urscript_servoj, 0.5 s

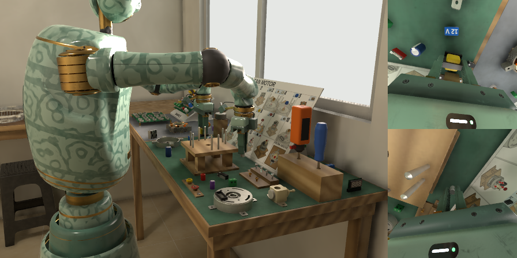R joints 105 3 -110 73 -106 85 -107, 541 14 48, 0 1 -100, 50 87 0, 13. L joints 51 62 -44 121 114 -124 110, 426 312 48, 0 1 -100, -31 95 1, 41. Torso joints 237. Base. Camera 338 -1056 389, 3 97 -24, 100 -4 -1
servoj([1.8382, 0.0575, -1.9158, 1.2732, -1.8441, 1.4912, -1.8680]) # right
rq_move(225) # right
servoj([0.8955, 1.0784, -0.7765, 2.1195, 1.9829, -2.1698, 1.9211]) # left
rq_move(160) # left
set_torso([0.237])
set_base([0.000, 0.000, 0.0000])

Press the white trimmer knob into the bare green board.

servoj([2.0317, 0.2138, -1.8675, 1.4992, -1.7802, 1.6126, -1.8779]) # right
rq_move(255) # right
servoj([1.2184, 0.8166, -0.9997, 2.0515, 2.1827, -2.3785, 2.2897]) # left
rq_move(183) # left
set_torso([0.239])
